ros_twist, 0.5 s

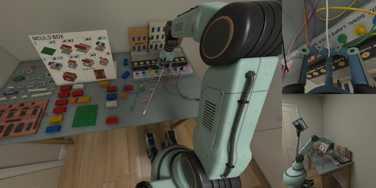R 526 -19 61, -1 0 -100, 87 49 -1, 1, tips 0 -9 133, 6 4 133, -8 5 133. Base. Camera 51 202 553, 49 -6 -87, -12 -99 0

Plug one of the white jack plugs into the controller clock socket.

twist: {linear: {x: 0.000, y: 0.000, z: -0.035}, angular: {x: 0.00, y: 0.00, z: 0.00}}
gripper: {position: 0.017}
thumb: {thumb_x: 0.000, thumb_y: 0.009, thumb_z: -0.009}
index: {index_x: -0.010, index_y: -0.005, index_z: -0.013}
middle: {middle_x: 0.011, middle_y: -0.007, middle_z: -0.015}
cmd_vel: {linear: {x: 0.000, y: 0.000}, angular: {z: 0.000}}
